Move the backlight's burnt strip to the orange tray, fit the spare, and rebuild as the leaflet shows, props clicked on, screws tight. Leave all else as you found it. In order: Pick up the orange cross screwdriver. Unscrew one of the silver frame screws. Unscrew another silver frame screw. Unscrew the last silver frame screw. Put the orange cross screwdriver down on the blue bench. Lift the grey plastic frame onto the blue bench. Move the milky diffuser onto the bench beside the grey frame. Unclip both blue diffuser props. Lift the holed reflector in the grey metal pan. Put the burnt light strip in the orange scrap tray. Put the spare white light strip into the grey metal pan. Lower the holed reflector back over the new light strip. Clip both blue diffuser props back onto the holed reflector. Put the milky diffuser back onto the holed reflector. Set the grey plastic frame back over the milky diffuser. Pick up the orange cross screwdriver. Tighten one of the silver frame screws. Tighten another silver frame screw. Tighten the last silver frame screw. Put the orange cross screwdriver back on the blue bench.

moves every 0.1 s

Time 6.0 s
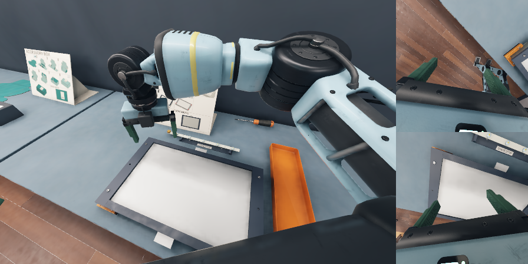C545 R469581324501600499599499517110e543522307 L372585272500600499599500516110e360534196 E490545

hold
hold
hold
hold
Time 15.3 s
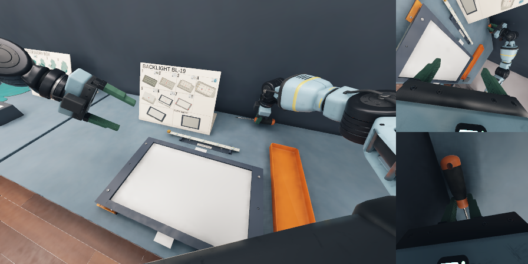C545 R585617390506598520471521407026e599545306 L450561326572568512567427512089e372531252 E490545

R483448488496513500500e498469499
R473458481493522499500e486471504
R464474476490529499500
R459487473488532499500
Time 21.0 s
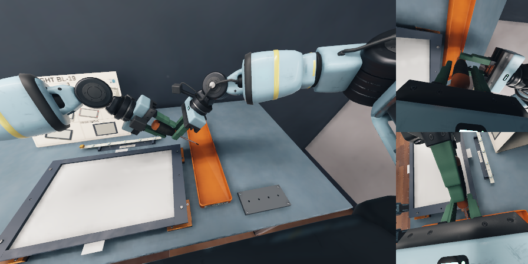C545 R481585332436576489483500599026e583521308 L478581331571569513568428512044e386536269 E490545

L503506501
L501502500
hold
hold
L500500500500500500460
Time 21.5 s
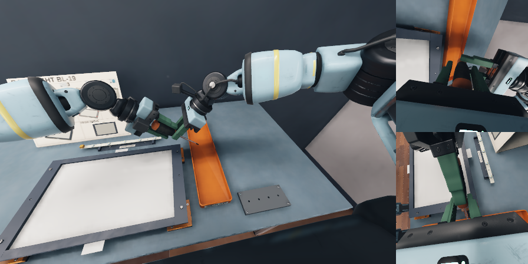C545 R481585332436576489483500599026e583521308 L479583332571569513568428512044e386537270 E490545

L500500500500500500460
L500499500500500500460
L500499500500500500470
hold
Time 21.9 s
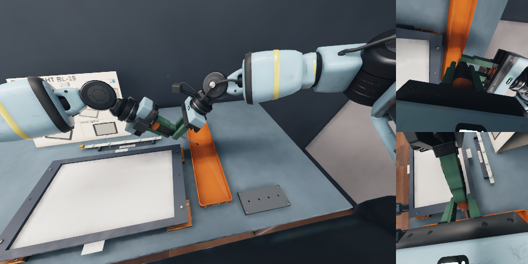C545 R481585332436576489483500599026e583521308 L479582332571569512568428512029e386537270 E490545

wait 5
R500500500500500500537
hold
hold
hold
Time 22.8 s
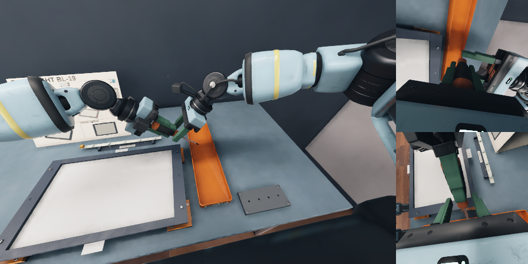C545 R481585332436576489483500599047e583521308 L479582332571569512568428512029e386537270 E490545

hold
hold
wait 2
R505495501
R513484502
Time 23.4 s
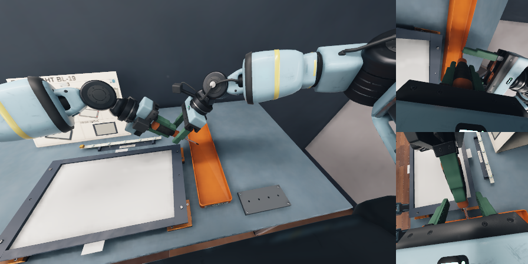C545 R482585332436576489483500599063e584520307 L479582332571569513568428512029e386537270 E490545

R527477504
R544477507
R556482510
R561489511 L500499500500500502500
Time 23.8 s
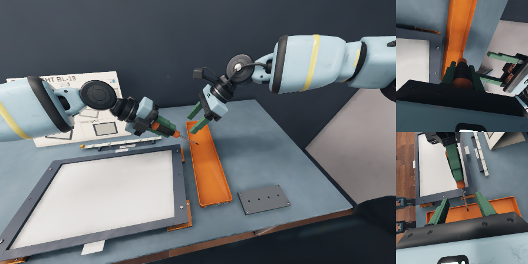C545 R496576334436576489483500599063e599519302 L479582332571569513568428512029e386537270 E490545

R562494511 L499497500499500504500
R561496510 L499496500499500505500
R552497508500500499500 L499497499499500505500
R538498506 L498496500499500506500
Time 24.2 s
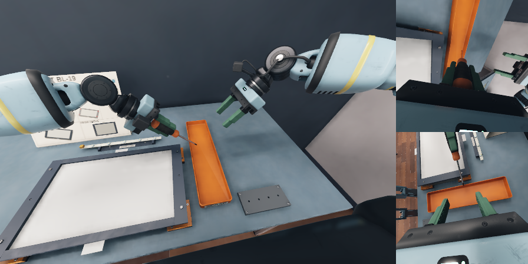C545 R522573338436576489483500599063e616523293 L479581332567573512572432513029e388534271 E490545

R522498504 L497494500506509508500
R509499502 L497494500518525511500e507492504
L497494499525536513500e508493505
L497493499526540514500e508495505
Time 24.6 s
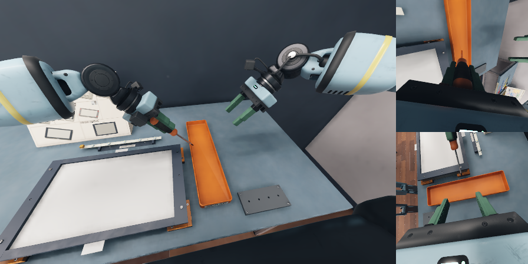C545 R531572340436576489483500599063e619524291 L478579331558581509580446474029e391530272 E490545

L497493499525541515500e510494506
L497492499524542515500e510494506
L497493499522543514500e510495506
Re499498500 L497493499519544514500e511495506
